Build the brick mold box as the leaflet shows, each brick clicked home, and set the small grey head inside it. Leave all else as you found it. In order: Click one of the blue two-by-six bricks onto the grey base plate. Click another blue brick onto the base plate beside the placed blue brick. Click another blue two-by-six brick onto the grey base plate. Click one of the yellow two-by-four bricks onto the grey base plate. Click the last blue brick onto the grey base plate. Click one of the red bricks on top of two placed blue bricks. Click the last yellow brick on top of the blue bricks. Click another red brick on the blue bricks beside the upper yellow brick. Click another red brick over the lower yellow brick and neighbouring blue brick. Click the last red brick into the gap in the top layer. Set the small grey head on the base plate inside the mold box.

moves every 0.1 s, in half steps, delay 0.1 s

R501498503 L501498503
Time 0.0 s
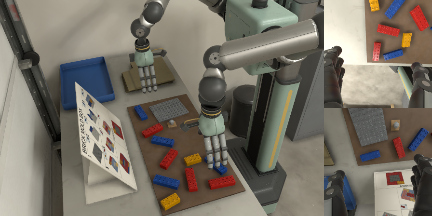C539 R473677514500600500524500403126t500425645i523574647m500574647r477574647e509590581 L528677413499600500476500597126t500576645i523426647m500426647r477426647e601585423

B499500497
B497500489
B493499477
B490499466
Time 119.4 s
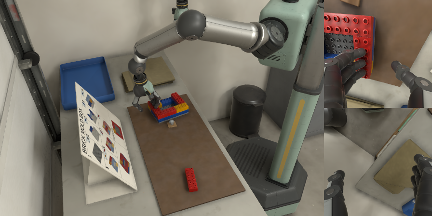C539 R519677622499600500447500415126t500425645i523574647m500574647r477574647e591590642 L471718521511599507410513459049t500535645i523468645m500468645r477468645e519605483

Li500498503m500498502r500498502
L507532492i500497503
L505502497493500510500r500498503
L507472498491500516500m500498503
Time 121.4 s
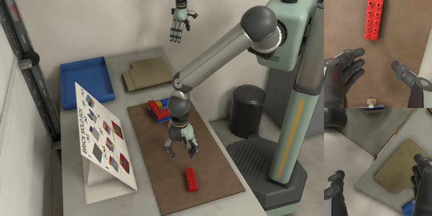C539 R518677621500600500447500415126t500425645i523574647m500574647r477574647e591590643 L510712434501600501401501484050t500535645i523467647m500467647r477467647e566589446

L537518422499508502500
L527530448499506502500
L515536473497506501500
L507532490
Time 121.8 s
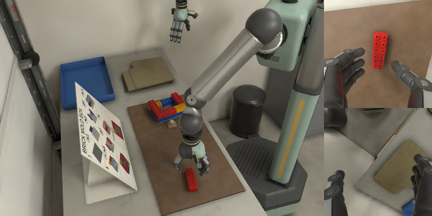C539 R518677621500600500447500415126t500425645i523574647m500574647r477574647e591590643 L515718421500600500401500490050t500535645i523467647m500467647r477467647e567592444

L504518499
L504504501500500500500
hold
hold
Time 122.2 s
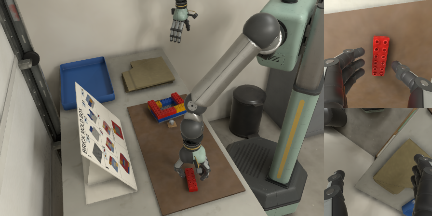C539 R518677621500600500447500415126t500425645i523574647m500574647r477574647e591590643 L515721421500600500400500490050t500535645i523467647m500467647r477467647e566593443

L499514502t500498500i500502500m500502500r500502500
L497528503t500495500i500506500m500505500r500506500
L499530502t500495500m500505500
L502522501t500495500i500506500m500505500r500506500
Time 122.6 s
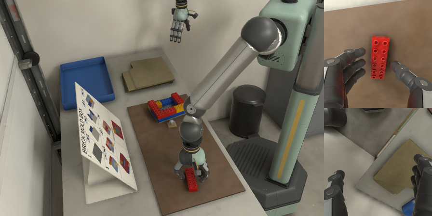C539 R518677621500600500447500415126t500425645i523574647m500574647r477574647e591590643 L515725421500600500400500490044t500532645i523471647m500470647r477471647e564597442

L502510501t500495500i500506500m500505500r500506500
Lt500495500i500506500m500505500r500506500
Lt500494500i500506500m500505500r500506500
Lt500494500i500506500m500505500r500506500
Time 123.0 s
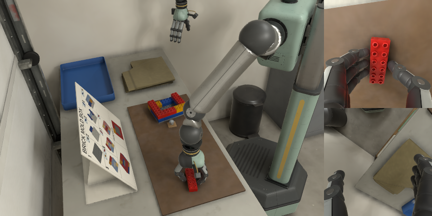C539 R518677621500600500447500415126t500425645i523574647m500574647r477574647e591590643 L514727421500600500400500490031t500526645i523478647m500477647r477478647e563598442

Lt500495500i500506500m500505500r500506500
Lt500500499i500501500m500505500r500501500
Lt500498499i500502499m500501500r500503499
L502496501t500484495i500508497m500506498r500508497
L502482501t500472489i500515495m500512496r500515495
